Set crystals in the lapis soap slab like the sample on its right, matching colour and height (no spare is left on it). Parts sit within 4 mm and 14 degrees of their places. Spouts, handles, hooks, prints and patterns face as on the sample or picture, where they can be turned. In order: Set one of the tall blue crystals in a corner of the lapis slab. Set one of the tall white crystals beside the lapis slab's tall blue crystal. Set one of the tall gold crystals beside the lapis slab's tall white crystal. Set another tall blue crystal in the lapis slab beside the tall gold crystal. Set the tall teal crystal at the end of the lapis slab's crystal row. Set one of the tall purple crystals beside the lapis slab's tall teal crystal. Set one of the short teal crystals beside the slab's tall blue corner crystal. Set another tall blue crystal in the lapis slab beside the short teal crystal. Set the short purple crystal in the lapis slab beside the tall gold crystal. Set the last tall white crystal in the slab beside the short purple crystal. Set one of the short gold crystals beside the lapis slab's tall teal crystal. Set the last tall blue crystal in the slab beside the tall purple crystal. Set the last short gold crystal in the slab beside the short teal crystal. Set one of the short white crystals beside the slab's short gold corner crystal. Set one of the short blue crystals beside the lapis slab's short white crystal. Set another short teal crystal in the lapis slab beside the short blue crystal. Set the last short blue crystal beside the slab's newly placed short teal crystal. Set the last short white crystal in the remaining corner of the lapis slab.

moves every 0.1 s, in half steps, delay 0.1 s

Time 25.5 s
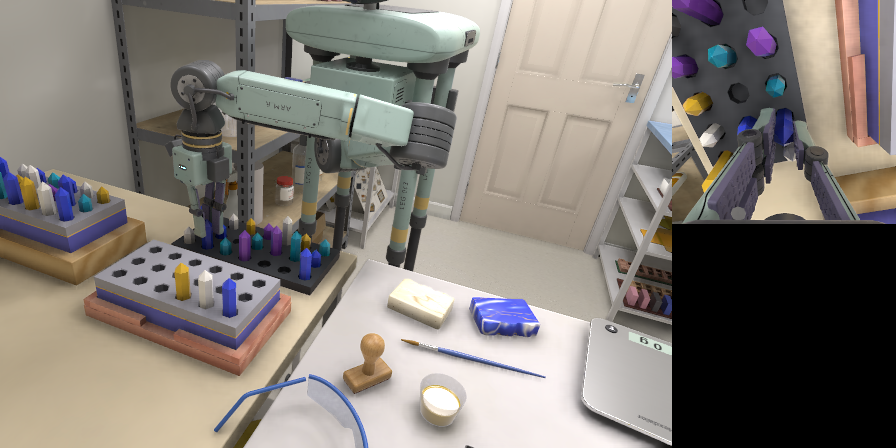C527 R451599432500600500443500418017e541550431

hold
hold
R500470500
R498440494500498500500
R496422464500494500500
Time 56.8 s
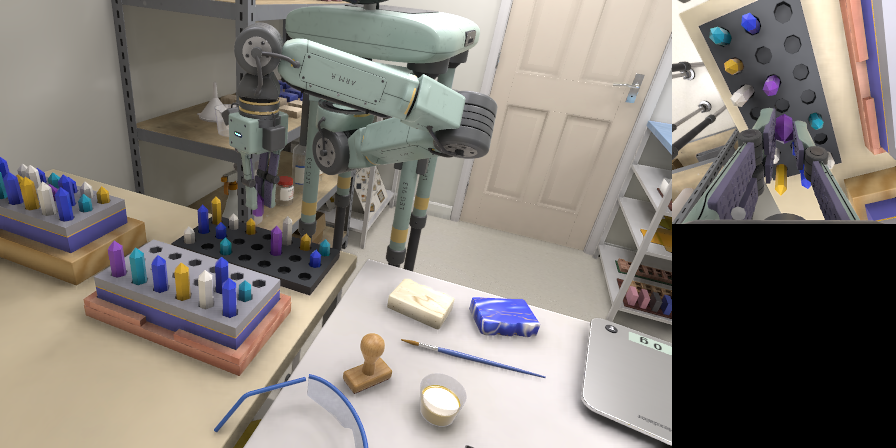C527 R473583430500600501435501424016e559547442

R468502398498480500500
R468506398496480500500
R468510398496482500500
R468514398498482500500
R468516404498482500500
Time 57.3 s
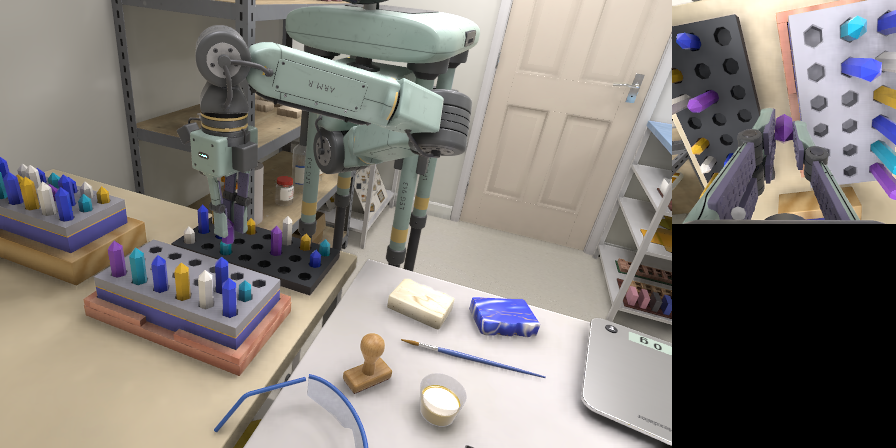C527 R465583404500600501449501414016e547546435

R474518422498480500500
R482518446496482500500
R492512472496488500500
hold
hold
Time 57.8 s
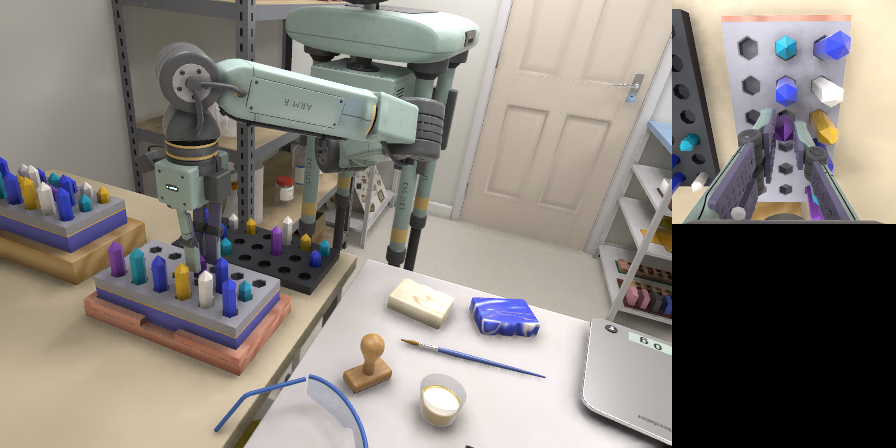C527 R460587387500600500463500407016e536548430

hold
R500508500
R500516502
R500524502
R500526500
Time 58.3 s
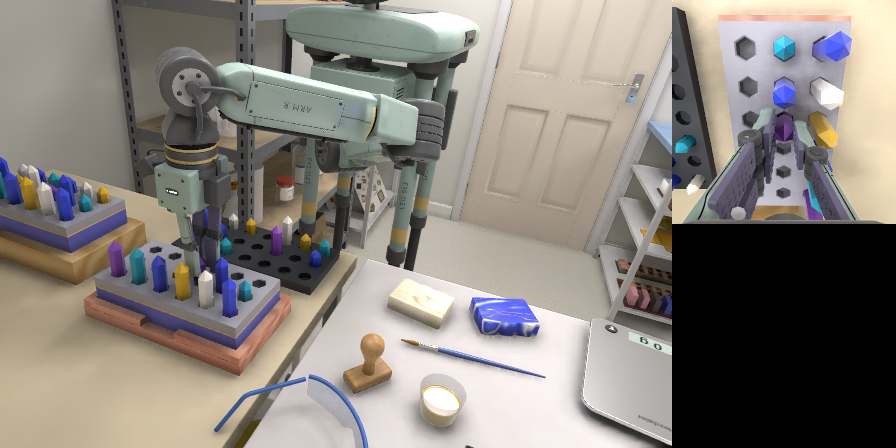C527 R460589387500600500463500407016e537548430

R500520500
R500512500500500500510
R500504500500500500504
hold
hold
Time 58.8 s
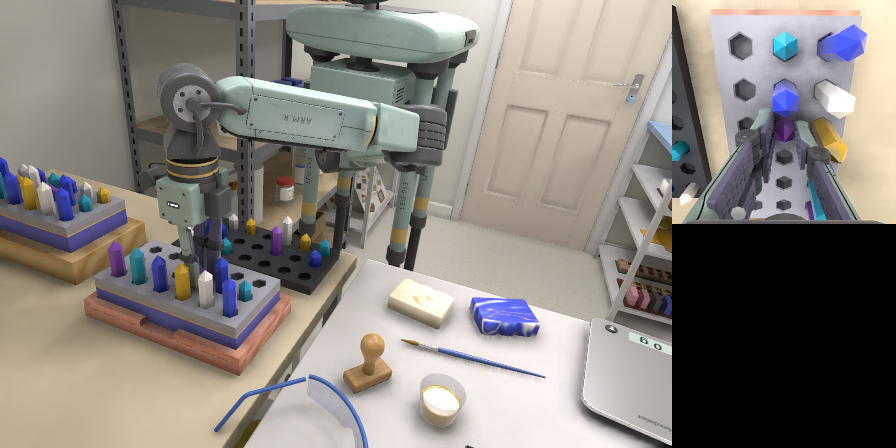C527 R460593387500600500463500407021e537550430

hold
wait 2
R500470500
R502444506
R518442536
R536466568500498500504
